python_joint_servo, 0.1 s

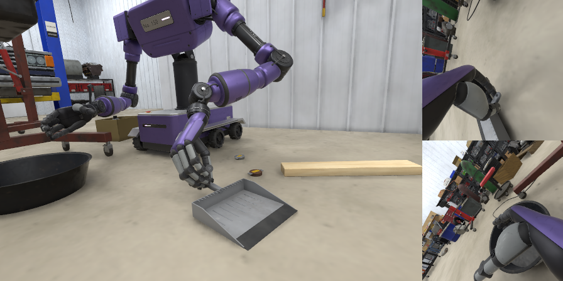R joints 23 21 -28 104 25 -11 86, 784 -61 302, 34 93 -10, 92 -36 -18, 168, tips 26 -19 216, 37 182 218, 7 183 219, -22 184 213, -49 181 180. L joints 18 46 -20 105 7 -58 11, 654 624 67, -5 49 -87, -95 24 19, 16, tips 27 -61 216, 37 -105 219, 6 -102 219, -21 -99 213, -49 -104 191. Torso joints 20. Camera 1253 1109 371, -79 -58 -20, -58 81 -6
right.servo_j([0.403, 0.364, -0.493, 1.817, 0.428, -0.190, 1.500])
right.gripper.move(0.168)
right.move_thumb(0.026, -0.019, 0.216)
right.move_index(0.037, 0.182, 0.218)
right.move_middle(0.007, 0.183, 0.219)
right.move_ring(-0.022, 0.184, 0.213)
right.move_little(-0.049, 0.181, 0.180)
left.servo_j([0.318, 0.799, -0.342, 1.833, 0.117, -1.008, 0.195])
left.gripper.move(0.016)
left.move_thumb(0.027, -0.061, 0.216)
left.move_index(0.037, -0.105, 0.219)
left.move_middle(0.006, -0.102, 0.219)
left.move_ring(-0.021, -0.099, 0.213)
left.move_little(-0.049, -0.104, 0.191)
torso.move(0.020)

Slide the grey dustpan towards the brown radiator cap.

right.servo_j([0.403, 0.364, -0.493, 1.817, 0.428, -0.191, 1.500])
right.move_thumb(0.026, -0.018, 0.216)
left.servo_j([0.393, 0.686, -0.373, 1.832, 0.030, -1.159, 0.238])
left.gripper.move(0.001)
left.move_thumb(0.030, -0.092, 0.205)
left.move_index(0.035, -0.090, 0.214)
left.move_middle(0.007, -0.090, 0.214)
